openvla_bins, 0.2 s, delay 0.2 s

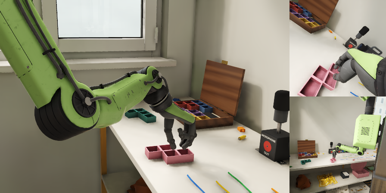R 98 139 871, 0 97 25, 96 -7 28, 14, tips 15 32 125, 24 61 126, 7 61 125, -10 40 66. Base. Camera 1154, 2 -97 -25

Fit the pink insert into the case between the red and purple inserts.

128 138 131 129 129 131 37 128 128 128 128 128 128 128 128 128 128 128 128 128 128 128
